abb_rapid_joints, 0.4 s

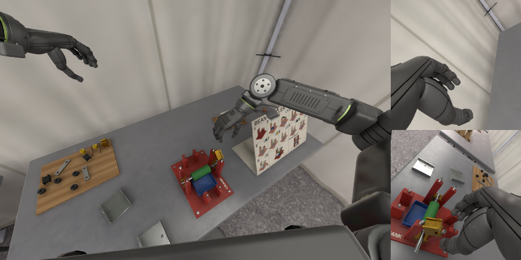R joints 82 57 -82 110 117 -73 -52, 413 -151 1013, -8 -4 -100, -23 97 -2, 39, tips 12 13 105, 18 65 105, 3 65 105, -11 66 102, -23 67 92. L joints 124 72 -95 114 92 -61 19, 509 254 1237, 26 -7 -96, -86 44 -27, 42, tips 13 -12 105, 18 -66 105, 3 -67 106, -11 -67 102, -23 -69 92. Torso joints 743. Base. Camera 130 -7 1409, 64 -6 -77, -9 -100 0
T_ROB_R: MoveAbsJ [81.9,56.8,-82.2,110.3,117.3,-73.3,-52.4], vmax, fine, tool0;
T_ROB_R: g_MoveTo 39.1;
T_ROB_R: Set_thumb [12.3,13.3,104.5];
T_ROB_R: Set_index [17.7,64.9,105.4];
T_ROB_R: Set_middle [2.9,65.0,105.1];
T_ROB_R: Set_ring [-10.9,65.6,102.0];
T_ROB_R: Set_little [-23.4,67.3,91.8];
T_ROB_L: MoveAbsJ [124.2,71.7,-95.0,113.7,92.1,-61.2,19.4], vmax, fine, tool0;
T_ROB_L: g_MoveTo 42.3;
T_ROB_L: Set_thumb [12.6,-11.8,104.5];
T_ROB_L: Set_index [17.7,-66.4,105.2];
T_ROB_L: Set_middle [3.3,-67.1,105.5];
T_ROB_L: Set_ring [-10.6,-66.8,101.8];
T_ROB_L: Set_little [-23.4,-68.5,92.1];
Set_torso [743.4];
Set_base [0.0,0.0,0.0];

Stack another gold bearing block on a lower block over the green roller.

T_ROB_R: MoveAbsJ [86.3,50.5,-92.2,109.5,119.2,-72.1,-58.6], vmax, fine, tool0;
T_ROB_R: g_MoveTo 39.0;
T_ROB_R: Set_thumb [12.4,13.0,104.5];
T_ROB_R: Set_index [17.7,65.1,105.4];
T_ROB_R: Set_ring [-10.9,65.8,102.0];
T_ROB_R: Set_little [-23.3,67.5,91.8];
T_ROB_L: MoveAbsJ [121.1,75.7,-94.5,97.4,98.7,-60.7,4.2], vmax, fine, tool0;
T_ROB_L: g_MoveTo 42.1;
T_ROB_L: Set_thumb [12.7,-12.1,104.9];
T_ROB_L: Set_index [17.6,-66.4,105.3];
T_ROB_L: Set_middle [3.3,-67.5,105.3];
T_ROB_L: Set_ring [-10.6,-66.6,101.8];
T_ROB_L: Set_little [-23.3,-68.7,92.1];
Set_torso [742.4];
Set_base [-0.2,0.0,0.0];
